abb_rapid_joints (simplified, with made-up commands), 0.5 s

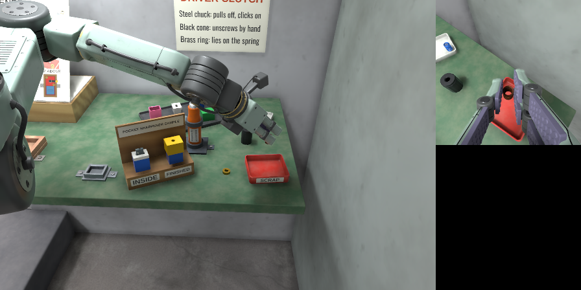R joints -51 100 93 132 -51 -62 107, 737 -152 876, 67 -25 -70, -36 -93 0, 14. Torso joints 621. Base. Camera 131 -399 1290, 69 44 -58, 54 -84 1
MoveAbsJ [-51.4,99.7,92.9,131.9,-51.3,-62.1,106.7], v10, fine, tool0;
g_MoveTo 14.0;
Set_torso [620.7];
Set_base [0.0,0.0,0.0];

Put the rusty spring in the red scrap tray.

MoveAbsJ [-49.7,96.5,96.9,131.1,-45.8,-60.8,105.8], v80, fine, tool0;
g_MoveTo 9.7;
Set_base [0.1,0.0,0.0];
